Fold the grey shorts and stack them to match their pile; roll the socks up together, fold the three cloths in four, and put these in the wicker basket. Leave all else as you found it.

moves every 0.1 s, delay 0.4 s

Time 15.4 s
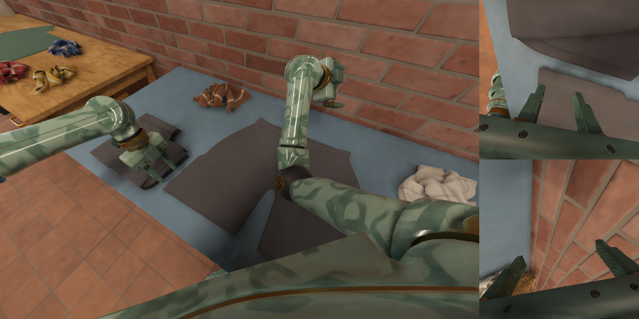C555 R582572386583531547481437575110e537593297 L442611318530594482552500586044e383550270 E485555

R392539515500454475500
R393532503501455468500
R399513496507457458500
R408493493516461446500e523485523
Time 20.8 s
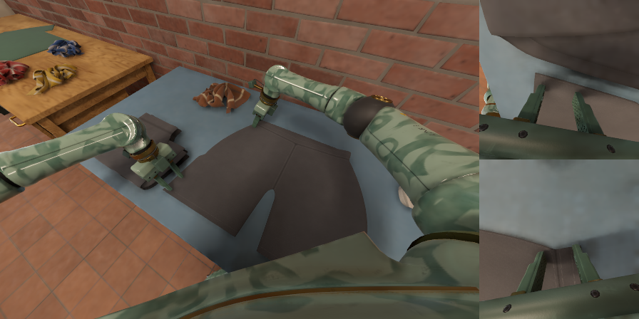C555 R519621390478597513552500586042e570558322 L445621316530594482552500586044e385555270 E485555

hold
hold
hold
L500501499
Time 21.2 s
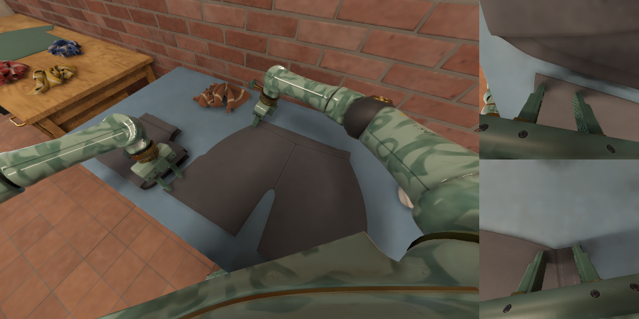C555 R519621390478597513552500586042e570558322 L445621316530594482552500586044e384556270 E485555

L500502499
hold
hold
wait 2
R500501500499500500490 L500501500500500501490
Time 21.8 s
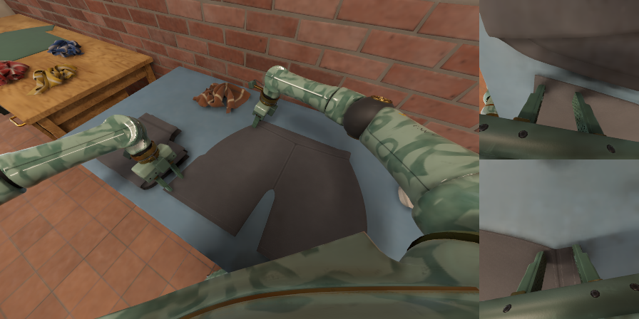C555 R519621390478597514552500586042e570559322 L445622316530594482552500586044e385556270 E485555

R500501500499500500490 L500501500500500501490
L500501500500500500500
R500500499500500500503
R500501499500500500494 L500501499500500500493
R500501500500500500490
R500500500500500500490
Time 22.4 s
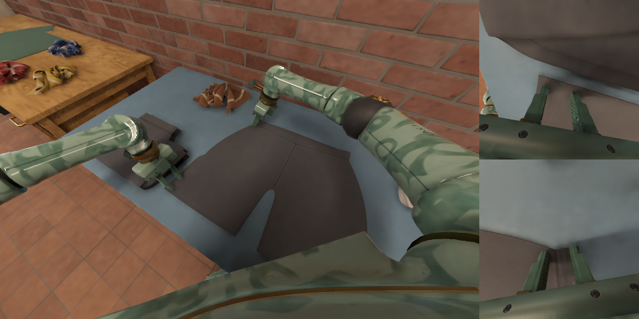C555 R519621390478597513552500586032e570559322 L445622316529594482552500586034e385556270 E485555

hold
R500501499500500500509
hold
hold
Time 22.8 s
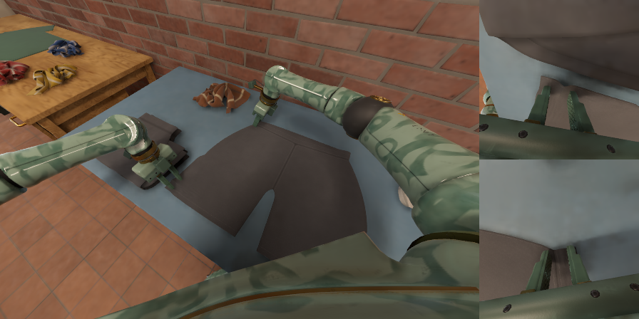C555 R519621390478597513551500586019e570559322 L445622316529594482552500586028e385556270 E485555

hold
R501501500500500500490 L500501500500500500491
R501501500500500500490
hold
R500501500499500500503 L499501499500500500503
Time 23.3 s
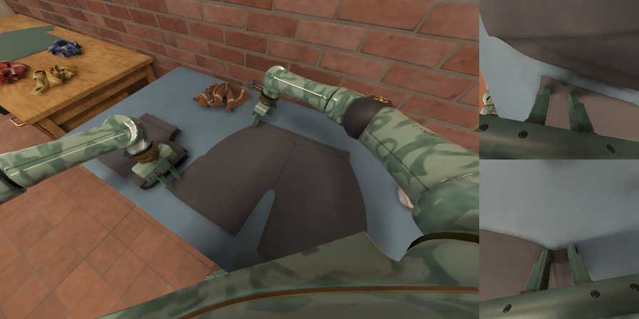C555 R519621390478597513551500586028e570559322 L445622316529594482552500586028e385556270 E485555

R500501500499500500494 L499501499500500500493
R500500499500500500490
hold
R501501500 L500501499
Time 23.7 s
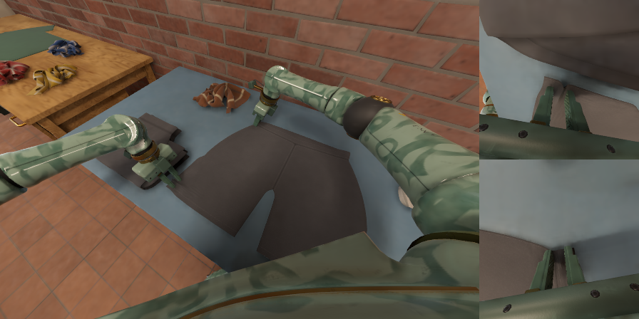C555 R519621390478597514551500586018e570559322 L445622316530594482552500586019e385556270 E485555

hold
R500501500500500500496 L500501499500500500495
hold
hold
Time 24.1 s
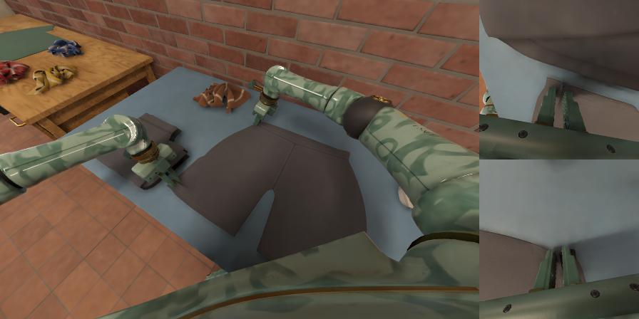C555 R519621390478597513551500586011e570559322 L445622316530594482552500586013e385556270 E485555

R501501500
hold
hold
hold
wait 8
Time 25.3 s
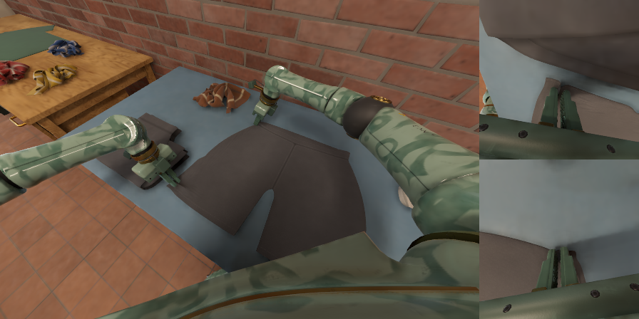C555 R519621390478597513551500586007e570559322 L445622316530594483552499586006e385556270 E485555

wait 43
R501494499501501501500e507495500 L503489499500500502500
R501488498501501502500e512493500 L506477499501500503500
R502484498502500503495e513493499 L509472498502500503500
R502485498502500503500e513495498 L509473497502500503500
R502486499502500503500 L509473496502500503500
R502489499 L510474495501500503500
R502490499501499501500 L512474495501500503500
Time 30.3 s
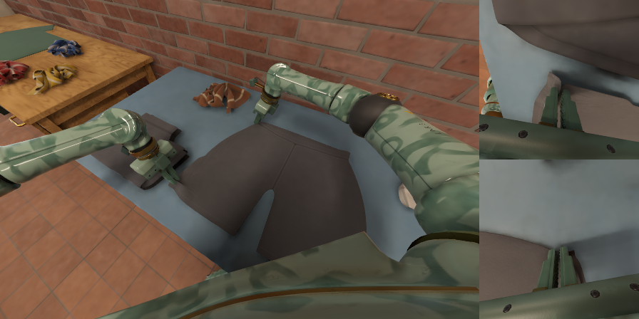C555 R520618389476596514552500585005e573557322 L447616316527595484552500586006e384553271 E485555

R502490498501500502500 L513474494
R502490498 L514476493501500502500
R503491499501500501500 L514477492501500503500
R503492499501499501500 L515480491501501503495
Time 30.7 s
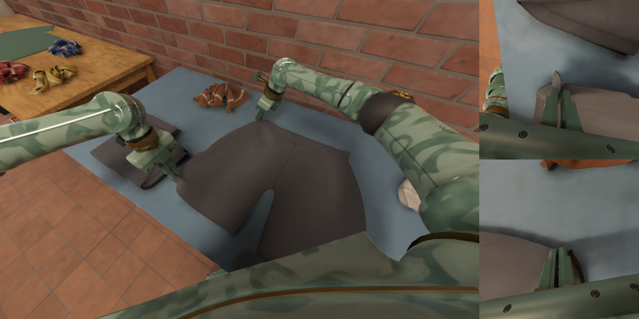C555 R520613389473595517552500586003e577555321 L451605314523596487551500586006e385546273 E485555

R503492498501500502500 L517482490501501502500
R502492498501500502500 L519484489501500502500
R503492498501500503500 L521486487501500503500
R503492498502500503500 L524489486502500503500
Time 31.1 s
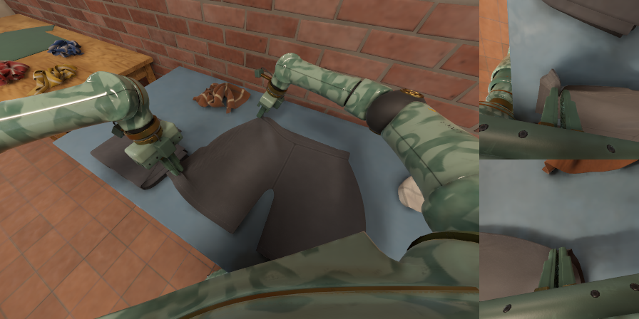C555 R521609388471594518552500586003e581554320 L457594311519597488551500586005e387539276 E485555

R504492498502500503500 L526490485502500502500
R503492497 L528491483501500502500
R504493497501500502500 L528493482501500502500
R503495498501500502500 L518496489
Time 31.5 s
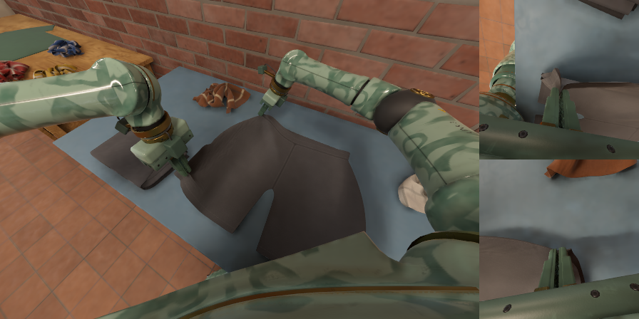C555 R523606387467592519552500586003e584553319 L466588306515598490552500586004e391532280 E485555

R501498499
L500499499
hold
hold
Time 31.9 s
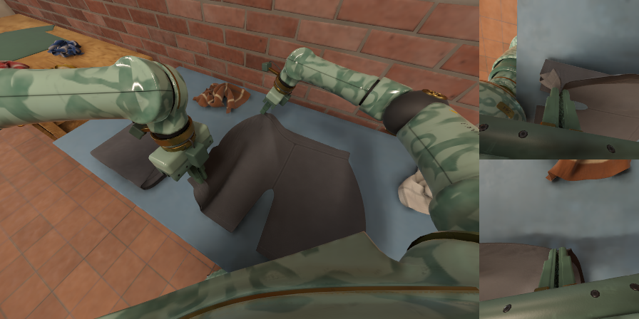C555 R524603386464591521552500586002e588553318 L477585299512599493552500586004e399527285 E485555

hold
hold
L501499500
R501499500 L501499499
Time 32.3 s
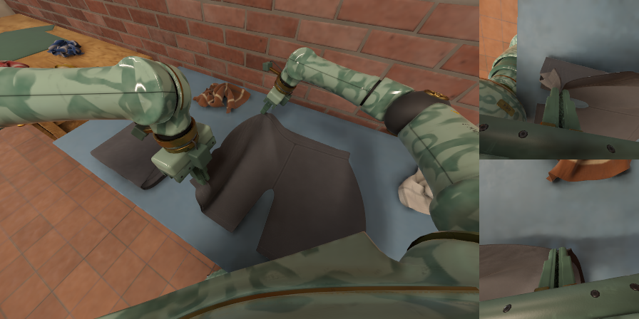C555 R524603386464591521552500586002e589553317 L478585299513599493552500586004e400526286 E485555

hold
hold
hold
hold
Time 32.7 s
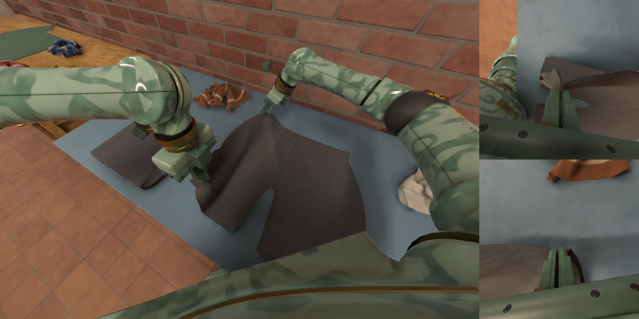C555 R524603386464591521552500586002e589553317 L478585299513599493552500586004e401526286 E485555

hold
hold
hold
hold
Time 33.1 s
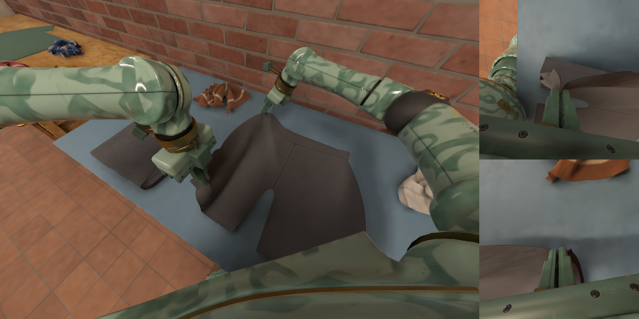C555 R524603387464591521552500586002e589553317 L478585299513599493552500586004e401526286 E485555

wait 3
B499499500
B496496500
B492491500
R501499499 B486486500
L502499499500500501500 B481481500
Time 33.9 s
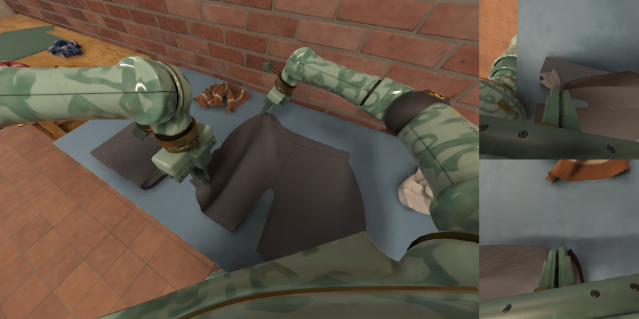C555 R524603387464591521552500586002e589553317 L478585299513599493552500586004e401526286 E485555

B477476500
B473472501
B470468501
B467465500
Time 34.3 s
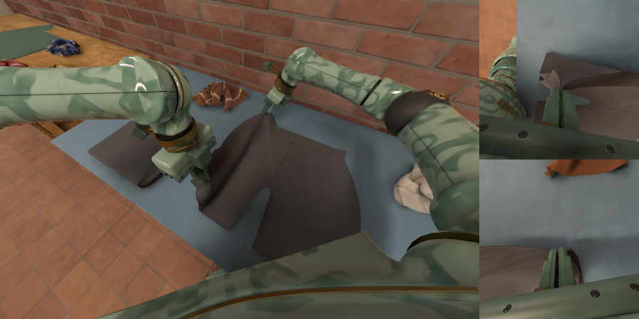C555 R524603386464591521552500586002e589553317 L478585299513599493552500586004e401526285 E485555

B465464500
B463463501
B463462501
B463462500
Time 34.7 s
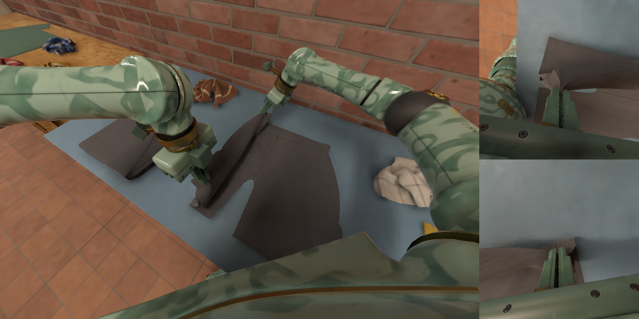C555 R524603386464591521552500586002e589553317 L478585299512599493552500586004e401526286 E485555

B464463500
B466465501
B469467501
B472471500
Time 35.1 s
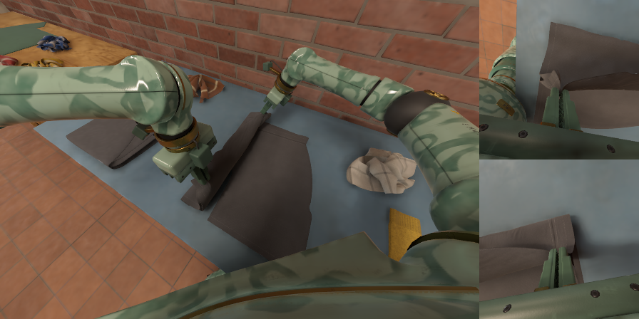C555 R524603387464591521552500586002e589553318 L478585299512599493552500586004e401526286 E485555

L499500500 B476475500
B480479500
B484484500
B489489500
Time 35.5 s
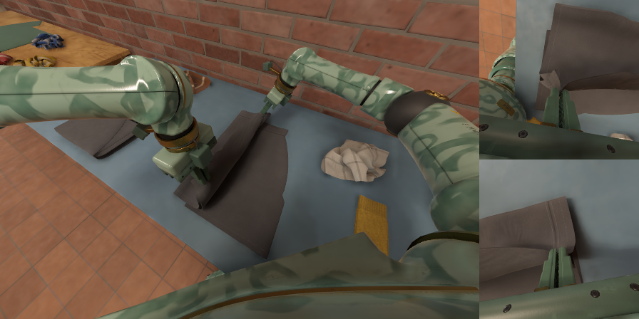C555 R524603387464591521552500586002e588553318 L478585299512599493552500586004e401526286 E485555

B495495500
hold
hold
hold
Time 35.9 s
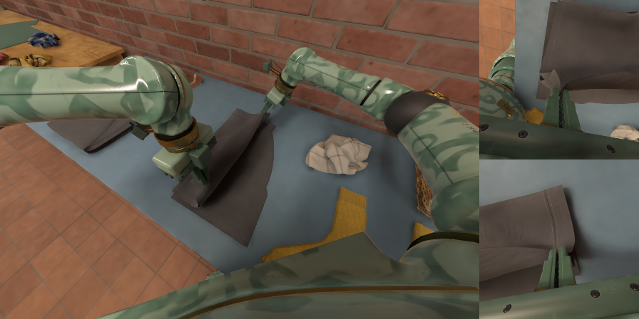C555 R524603387464591521552500586002e588553318 L478585299512599493552500586004e401526286 E485555

hold
hold
hold
hold
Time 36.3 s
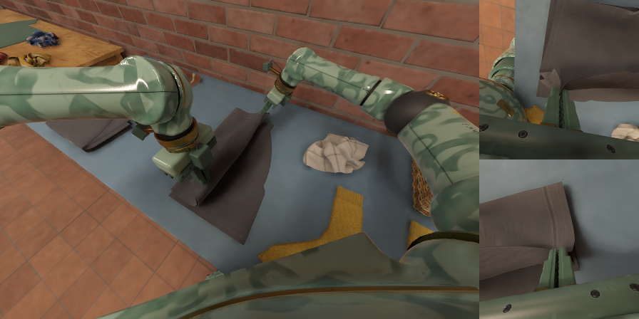C555 R524603386464591521552500586002e589553317 L478585299512599493552500586004e401526286 E485555

hold
hold
hold
hold
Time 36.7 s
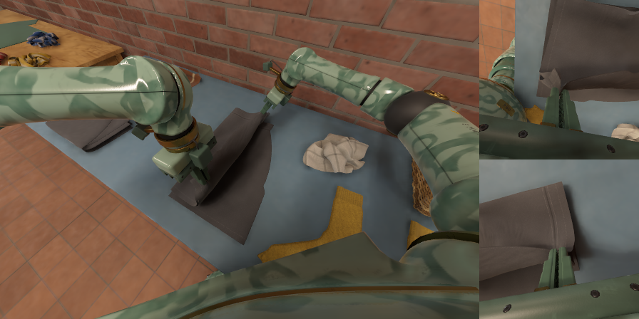C555 R524603387464591521552500586002e589553317 L478585299512599493552500586004e401526286 E485555

R501501498501500502500 L509503492
R502502496502500503500 L519506486501500501500
R504504495503500504500 L523508483
R503504496503500504500 L522509484501500501500
R503504496502500504500 L519510485501500501500
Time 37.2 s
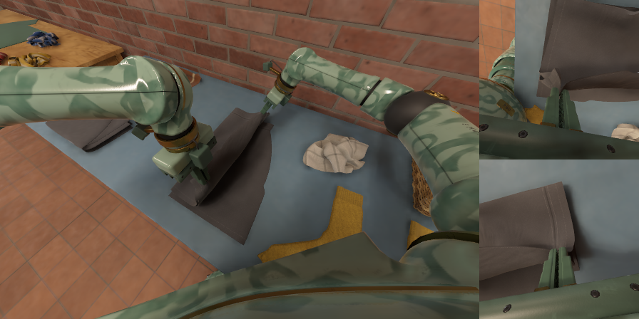C555 R524603386464591522552500586002e589553317 L478585299512599493552500586004e402526286 E485555

R503504497502500504500 L518511486500500501500
R503504496502500505500 L518512486500500501500
R503505496503500505500 L517512487501500501500
R504505497503500504500 L515513489501500501500
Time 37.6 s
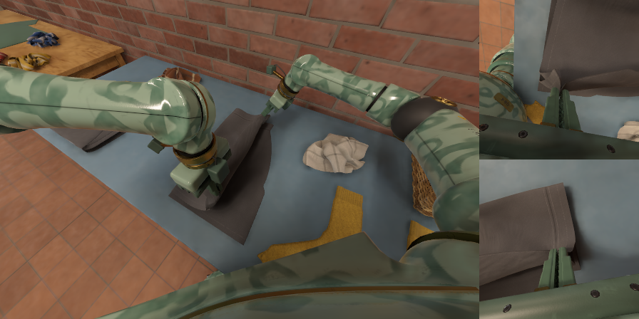C555 R525605385459588525552500586002e593555315 L487588293510599494552500586004e409526290 E485555

R503504497502501504500 L513514490501500501500
R503505497502501504500 L512515491501500501500
R503506497503500505500 L511515491501501501500
R504506498503500505500 L510516492500500502500
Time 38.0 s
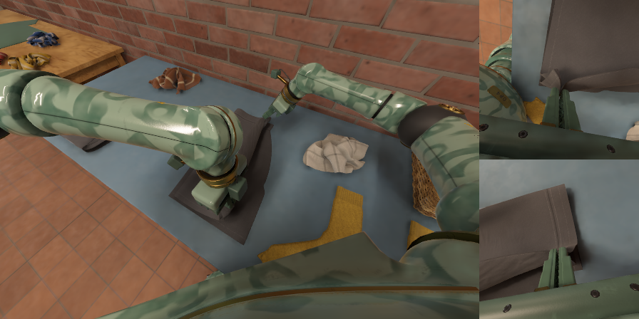C555 R526607384454584528552500586003e597558312 L494594287508600495552500586004e418527293 E485555

R504506498503500505500 L509518493500500502500
R503506497503500505500 L509520494501500501500
R503506497503500505500 L508521493501500501500
R504506498503500505500 L507522494501500501500
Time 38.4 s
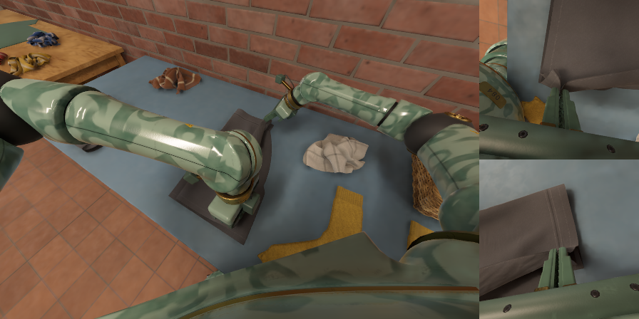C555 R528610383449580531552500585003e601560308 L499600283507600497552499585004e426531295 E485555

R504506498503500505500 L505520496501500501500
R502504499 L502513497
R501501499501500501500 L501504498
hold
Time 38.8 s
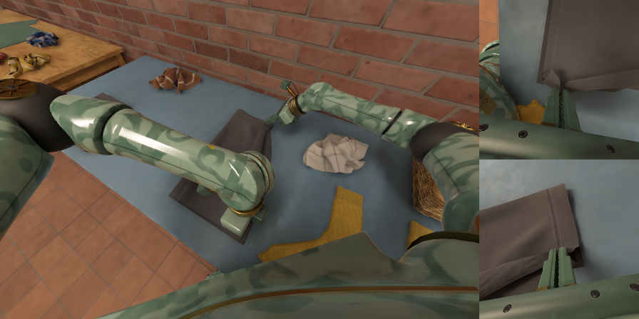C555 R529613382443574535552500585003e604562305 L503609281504600498552500585004e433536296 E485555

hold
hold
hold
hold
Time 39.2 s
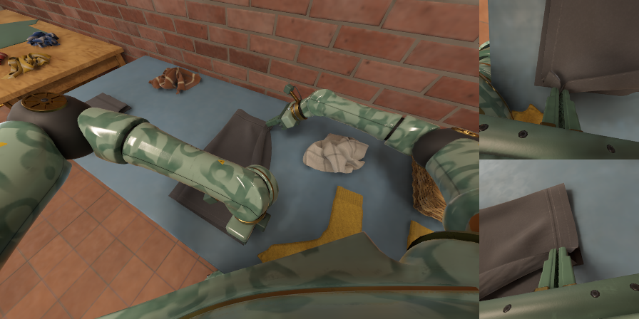C555 R530614381439571536552500586003e605564303 L505615280503600499552500585004e435540297 E485555

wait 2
R500501500 L500503497e501508499
R501503499 L501507495e501508500
R502504498 L502509495e504508500
R503504499 L502508495
L501504496
hold
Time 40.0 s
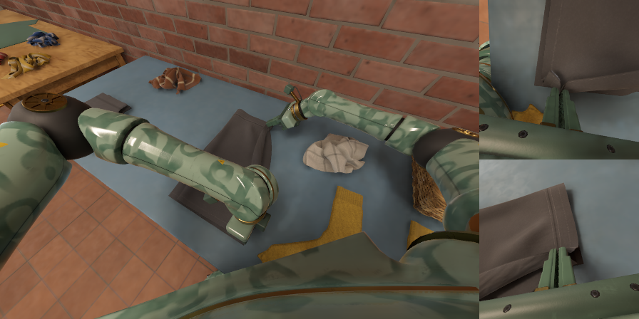C555 R530615381440571536552500586003e605564303 L505616279503600499552500585004e435541297 E485555

L500500498
hold
hold
hold
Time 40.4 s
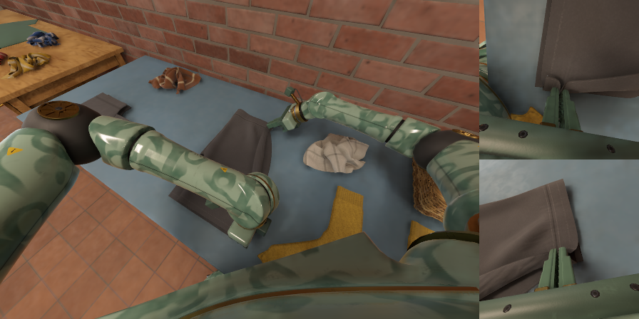C555 R531616380439571536552500586003e606565302 L505618278503600499552499585004e436543296 E485555

R500499500500501500515 L500500498499500500514
hold
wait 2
R499500499500500500518 L500500500500500500518
hold
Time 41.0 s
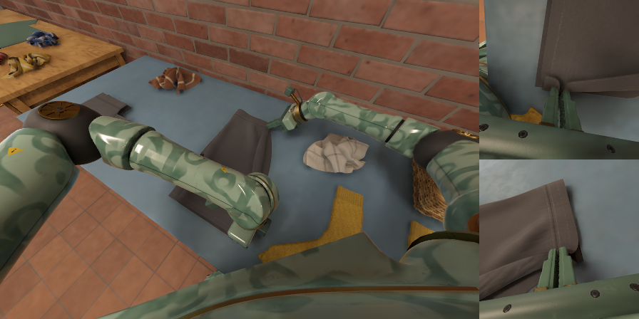C555 R531616381440571537552500585016e606565302 L505618278503600498552500585017e436543296 E485555

hold
R500499500
hold
hold
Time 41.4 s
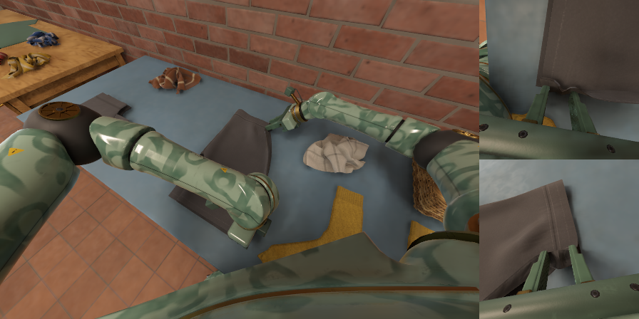C555 R531616381440571537552500585035e606565302 L505619277503600498552500585036e436543296 E485555

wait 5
R503496497500500500503 L500489500500500500503
R506494496 L500485501
R504495497 L500490500
R501498498
hold
L500500500
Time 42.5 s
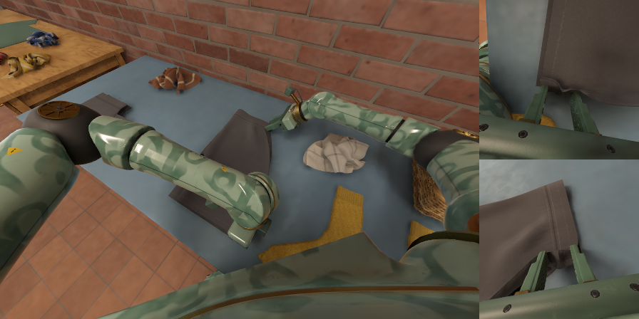C555 R532616380440571537552500585038e606564302 L505617278503600498552500585038e436542296 E485555

hold
hold
hold
hold
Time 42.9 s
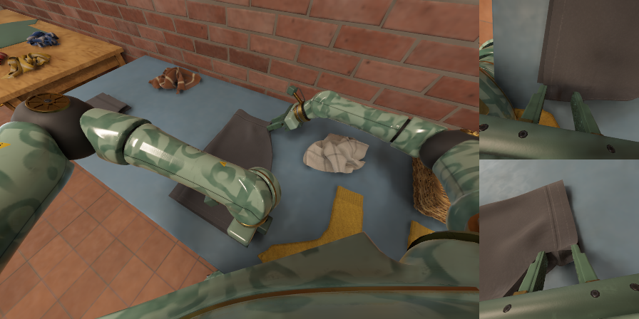C555 R533615379440571537552500585038e607564301 L505615278503600498552500585039e436540297 E485555

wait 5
R506493497501500500507 L498493504501500500507
R511487493501500500509 L496487509501500500509
R512484492 L494484511500500500500
R511485493 L492485512
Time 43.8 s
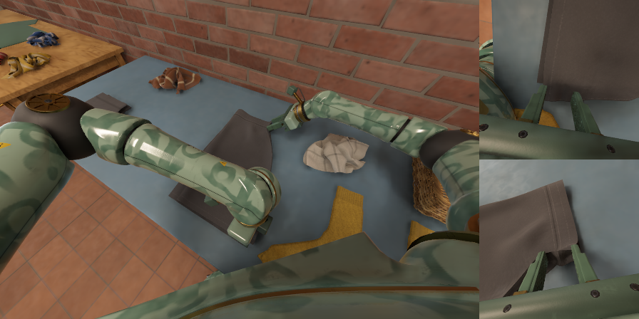C555 R533615379440571537552500585038e607564301 L505615278503600498552500585039e436540297 E485555

R509487495 L489487512
R506488496499499499505 L487489511500499500505
R503490496499495495500 L485491510500495501500
R500492495499491491500 L483492510500491501500
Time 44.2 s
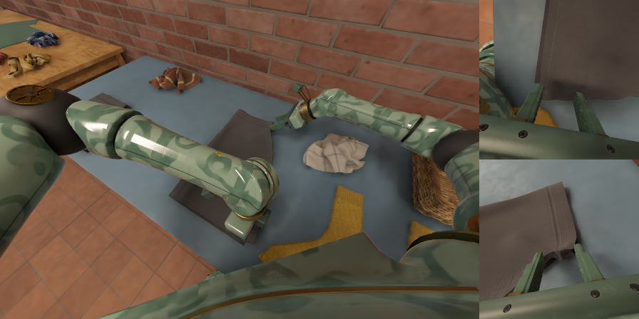C555 R537610377440571538552499585047e612560298 L503609282503600498552500585048e432535297 E485555

R499493494498489489500 L481492510500489501500
R498492492498488488504 L478492512500488501504
R496493489499488488500 L476493513500488501500
R495493487499489488500 L475493513500488500500
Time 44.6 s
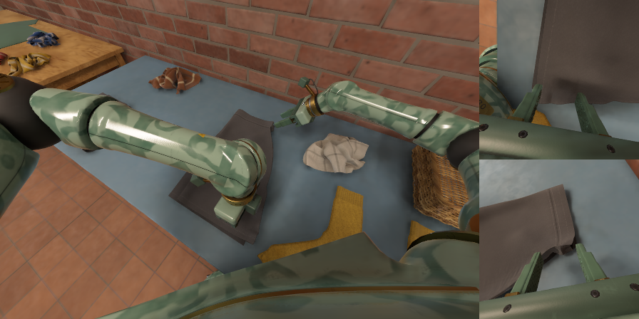C555 R539605375441573535550499587052e614558297 L499605286503600498549500587053e427533296 E485555

R494493486498489488500 L473493513501489501500
R493493485498489488505 L471493514501489501504
R492494483498489488500 L468494515500488501500
R491494482498489488500 L466494515500488501503
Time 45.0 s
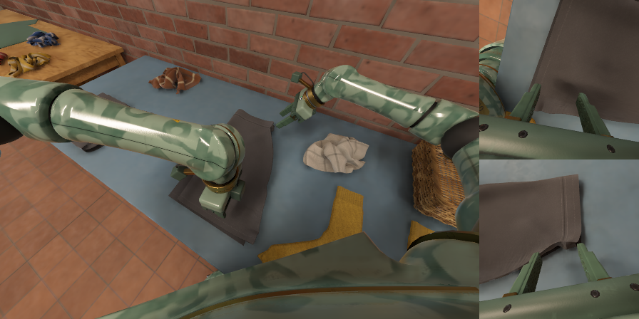C555 R538602372449583524534494594056e611555302 L489602292502600499534500594057e418528293 E485555

R489494481499489488500 L465494516500489501500
R488495479499489488504 L463495517500489501500
R487495478498489489500 L461496517500488501500
R486495477498489489500 L458496517500488501504
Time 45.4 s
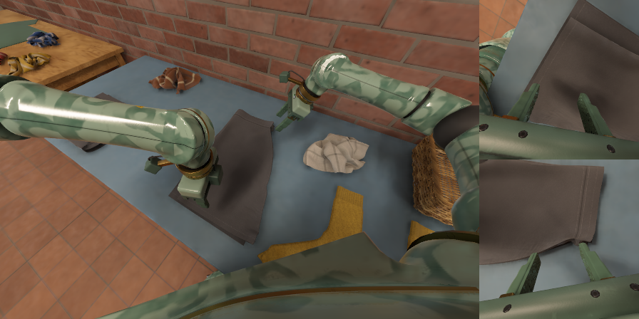C555 R535600366462591514517492598061e607552306 L477599298502600500517500599061e406525289 E485555

R485496476498489488500 L456496517501488501500
R484497476498489488504 L454497517501489501500
R483497475498489488500 L452498517500489501500
R483498476498489489500 L454499516500489501500
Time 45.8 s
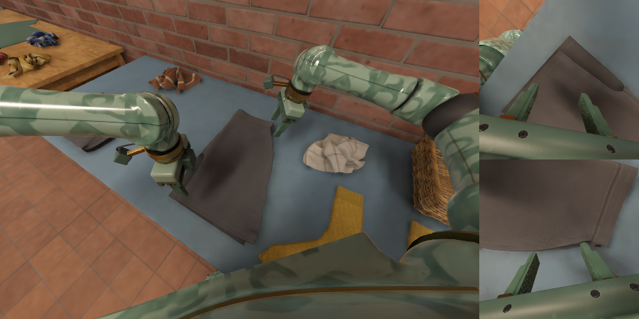C555 R530598357477597507499493600065e601549311 L461597306501600500499500600064e395524281 E485555

R489499485499493493500 L471499510500493501500
L490500503500498501503
hold
L502499499
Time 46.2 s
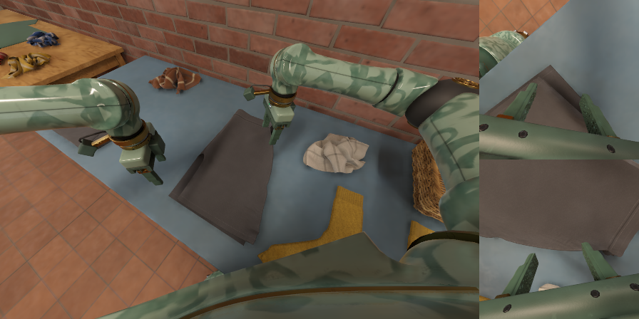C555 R523596347494600502482497598069e593546317 L441596314500600500482500598068e384524272 E485555

hold
hold
hold
hold
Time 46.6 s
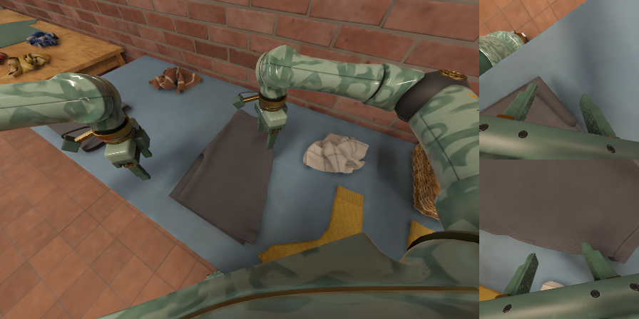C555 R520596343500600501475499597069e588545319 L433596316499600500476500597068e381525269 E485555

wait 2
B500504494
B501511484
B502518472
B502525462
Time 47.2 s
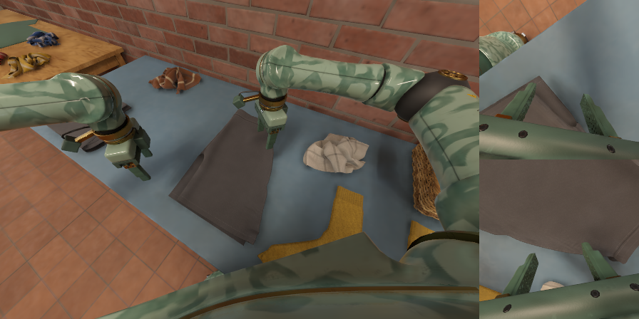C555 R520596343500600500476500597069e589545319 L433596316499600500476500597071e381525269 E485555

B503532452
B504538443
B505542436
B505547430
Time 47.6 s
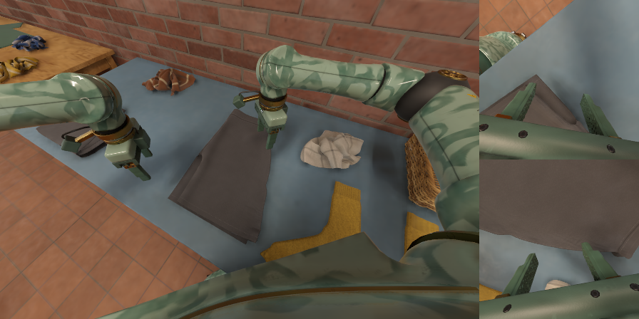C555 R520596343500600500476500597069e588545319 L433596316499600500476500597071e381525269 E485555

B506549426
B506551422
B507552421
B507552422
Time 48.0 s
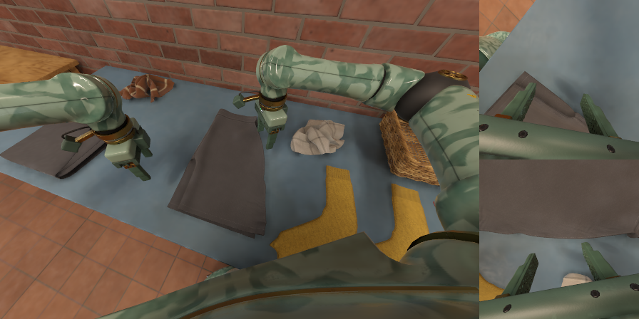C555 R520596343500600500476499597069e588545322 L433596316499600500476500597071e382525266 E485555

B506549425
B505546429
B505543434
B504539442
